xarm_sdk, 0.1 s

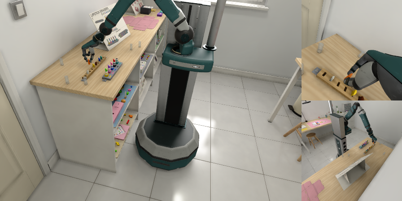R 196 -569 897, 15 0 -99, 0 -100 0, 2, tips 15 34 124, 16 58 125, 7 44 69. Base. Camera 1268 57 1526, -77 -14 -62, -23 97 6
arm.set_servo_cartesian([196.4, -568.5, 896.7, -180.0, -8.6, 0.0])
arm.set_gripper_position(20)
arm.move_thumb(15.1, 33.7, 124.3)
arm.move_index(16.2, 57.5, 125.4)
arm.move_middle(6.7, 44.2, 69.0)
base.move(0.0, 0.0, 0.0)

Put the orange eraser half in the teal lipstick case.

arm.set_servo_cartesian([196.8, -569.0, 911.7, -179.9, -8.5, 0.0])
arm.set_gripper_position(0)
arm.move_thumb(15.3, 37.0, 123.5)
arm.move_index(16.1, 53.4, 123.9)
arm.move_middle(6.7, 44.1, 68.8)
base.move(-0.2, 0.0, 0.0)
